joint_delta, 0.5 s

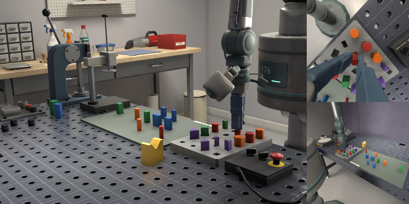R joints -22 54 119 6 5 63, 441 168 68, 2 2 -100, 73 68 3, 16. Torso joints 404. Base. Camera 1148 1090 425, -41 -88 -24, -90 43 -4

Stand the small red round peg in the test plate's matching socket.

R495520498406469599484 B500500500
